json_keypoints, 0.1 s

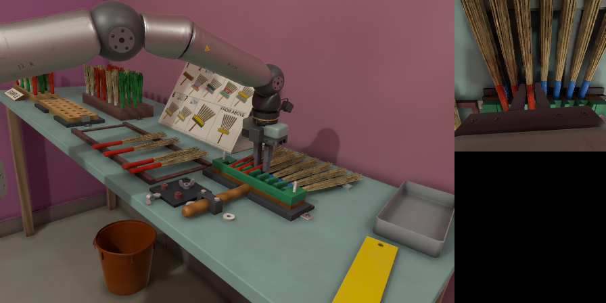R 718 280 46, 6 6 -100, 67 -74 0, 18. Camera 513 -521 373, 13 93 -34, 99 -11 8
{"arm": {"points": [710.7, 272.5, 165.3, 705.3, 294.0, 45.8, 731.1, 265.5, 45.6]}}

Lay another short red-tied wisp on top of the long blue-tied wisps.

{"arm": {"points": [710.8, 272.6, 167.3, 702.3, 297.4, 47.8, 734.1, 262.2, 47.6]}}
